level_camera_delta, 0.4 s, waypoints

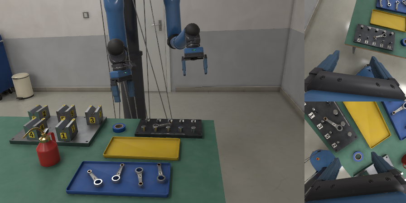R -150 429 1066, 9 97 -20, -52 -13 -84, 94. L 192 381 1224, -1 83 -55, -100 5 9, 94. Base. Camera 597, -2 40 92, 100 6 0

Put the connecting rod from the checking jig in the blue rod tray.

R501500500 L501501500 B479437548
